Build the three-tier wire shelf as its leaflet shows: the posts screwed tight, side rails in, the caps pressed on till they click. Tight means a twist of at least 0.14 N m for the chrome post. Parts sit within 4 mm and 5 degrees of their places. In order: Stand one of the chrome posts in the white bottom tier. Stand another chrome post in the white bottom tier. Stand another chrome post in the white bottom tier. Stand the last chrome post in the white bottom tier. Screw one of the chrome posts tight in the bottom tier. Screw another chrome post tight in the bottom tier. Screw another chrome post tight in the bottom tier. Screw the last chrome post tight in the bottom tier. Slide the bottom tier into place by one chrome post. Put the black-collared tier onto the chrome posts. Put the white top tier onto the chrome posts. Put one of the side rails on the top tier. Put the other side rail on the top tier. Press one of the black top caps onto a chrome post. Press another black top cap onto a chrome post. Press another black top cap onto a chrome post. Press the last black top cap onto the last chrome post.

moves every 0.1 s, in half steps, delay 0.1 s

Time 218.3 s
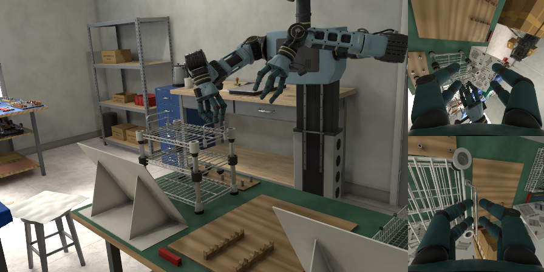C515 R506579582525594477568466435008t519488631i519513631m481513631r481488631e511547667 L547555561445579474459447426054t518535631i519465631m481465631r481535631e652525565

hold
hold
Rr500498500
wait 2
R499492504
R497482505
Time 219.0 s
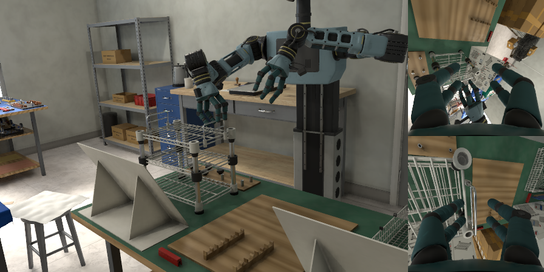C515 R506579582525594477568466435039t519472631i519528631m481527631r481473631e511547667 L547555561445579474459447426054t518535631i519465631m481465631r481535631e652525565

R494462508
R494446513497498499500
R503438522487488492500
R512442538469474482500
R505464574442462476500
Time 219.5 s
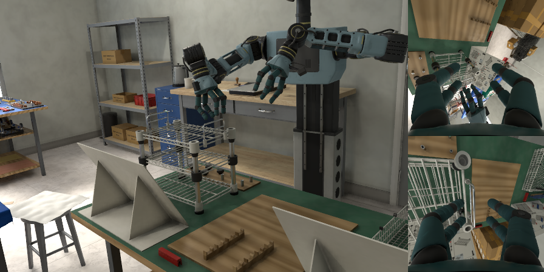C515 R505572584526593475569464437039t519472631i519528631m481527631r481473631e510545668 L547555561445579474459447426054t518535631i519465631m481465631r481535631e652525565

R486488614419456477500
R455508655413466490500
R432518681420482505500
R422524697438498522500
R423526701454508534500e544532731
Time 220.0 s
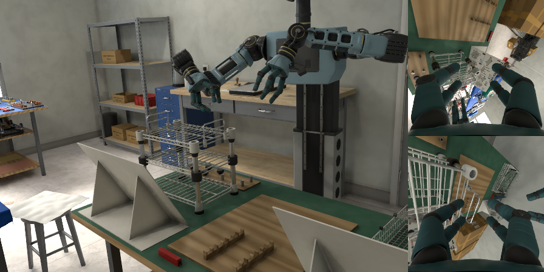C515 R501569604543571444574437477039t519472631i519528631m481528631r481472631e504563699 L547555561445579474459447426054t518535631i519465631m481465631r481535631e652525565

R434526701472514543500e566512714
R444522700484516549500e590510685
R458518704497516556500e610512656
R467512708509516560500e628520625
R481510710521514565500
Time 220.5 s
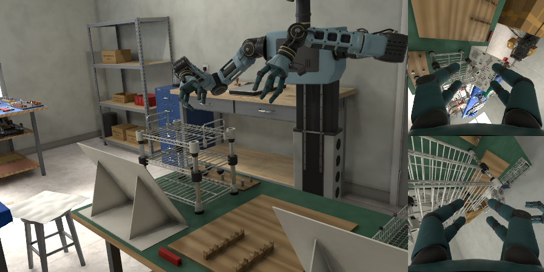C515 R487573643519564425588455483039t519472631i519528631m481528631r481472631e518569741 L547555561445579474459447426054t518535631i519465631m481465631r481535631e652525565

R490516705529514566500
R495556661532510555500
R493604609527508538500
R487644552517504522500
R483664514
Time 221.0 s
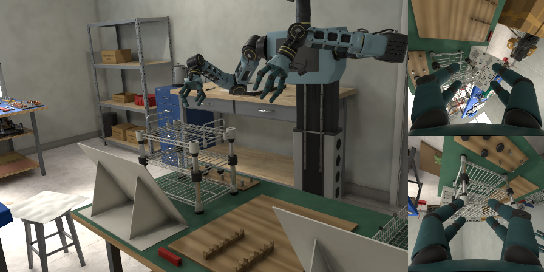C515 R483580678485574435596495472039t519472631i519528631m481528631r481472631e545573756 L547555561445579474459447426054t518535631i519465631m481465631r481535631e652525565

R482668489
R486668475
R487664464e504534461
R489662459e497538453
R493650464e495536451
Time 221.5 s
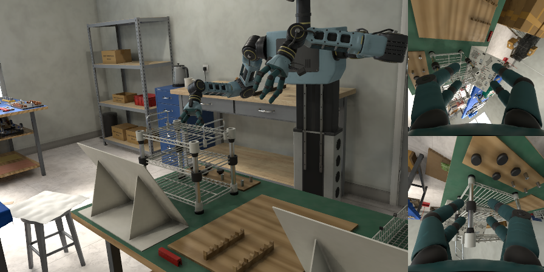C515 R479613677482576437596500472039t519472631i519528631m481528631r481472631e553578753 L547555561445579474459447426054t518535631i519465631m481465631r481535631e652525565

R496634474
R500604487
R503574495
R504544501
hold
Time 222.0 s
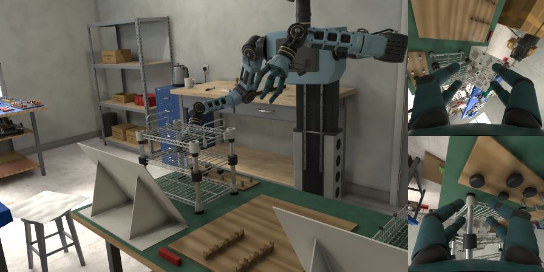C515 R477637672482576438596500472039t519472631i519528631m481528631r481472631e552583746 L547555561445579474459447426054t518535631i519465631m481465631r481535631e652525565

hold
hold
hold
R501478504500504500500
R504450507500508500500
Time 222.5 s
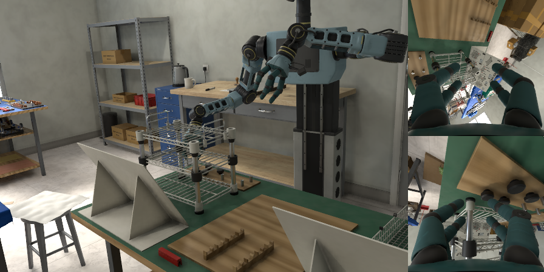C515 R478640672481576438596500471039t519472631i519528631m481528631r481472631e553583745 L547555561445579474459447426054t518535631i519465631m481465631r481535631e652525565

R514402510500516500500e524488522
R525366507500522500500e533486525
R532370496500524500500e536492514
R534408481500522500500
R519490467500516500500
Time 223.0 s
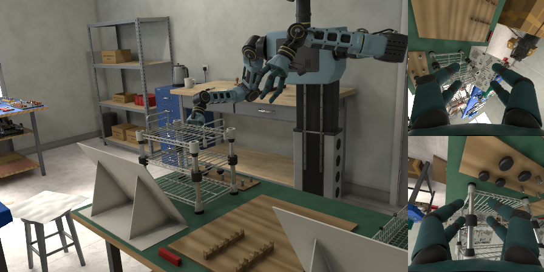C515 R481620673474576441592500460039t519472631i519528631m481528631r481472631e557581749 L547555561445579474459447426054t518535631i519465631m481465631r481535631e652525565

R500566460
R489610466e496526461
R491620478e497522463
R499598490e500516473
R503570497e501510483
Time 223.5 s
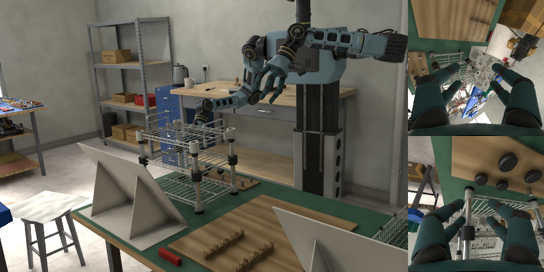C515 R481631666471576442589500455039t519472631i519528631m481528631r481472631e559585743 L547555561445579474459447426054t518535631i519465631m481465631r481535631e652525565

R504538501e501506489
R503518501
hold
hold
hold
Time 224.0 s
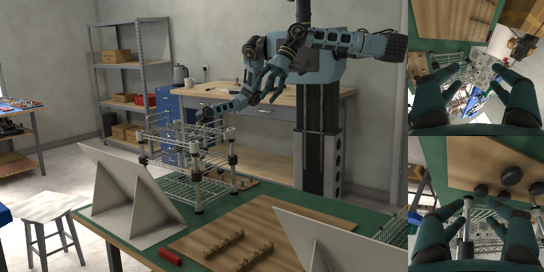C515 R481640666471576442590500455039t519472631i519528631m481528631r481472631e559586741 L547555561445579474459447426054t518535631i519465631m481465631r481535631e652525565

hold
R503498495
R504500486
R504508473
R504520467
R503532470
